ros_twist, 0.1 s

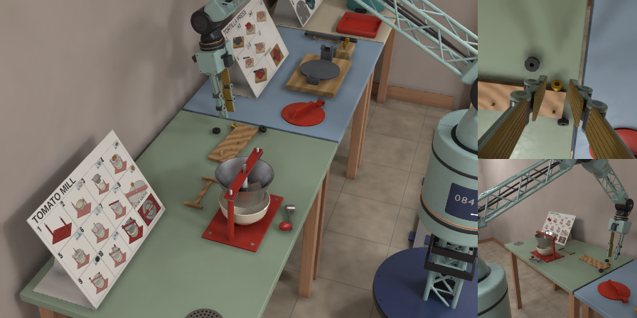R -40 -871 78, 3 21 -98, -99 10 -1, 40. Base. Camera 1757 -106 1270, -75 -30 -59, -37 93 0

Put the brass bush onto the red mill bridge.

twist: {linear: {x: -0.001, y: 0.010, z: -0.039}, angular: {x: 0.00, y: 0.00, z: 0.00}}
gripper: {position: 0.040}
cmd_vel: {linear: {x: 0.000, y: 0.000}, angular: {z: 0.00}}
